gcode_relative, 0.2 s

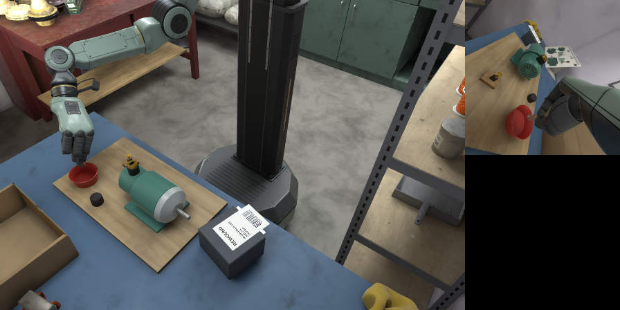R 744 2 98, 42 5 -91, 16 98 13, 0, tips 19 44 148, 22 66 150, 8 53 80, -14 50 71. Base. Camera 976 764 771, -54 -47 -70, -66 75 0

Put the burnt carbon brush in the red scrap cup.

G91 G1 X-0.2 Y-0.9 Z-2.5
M100 (thumb) -1.0 -0.6 0.0
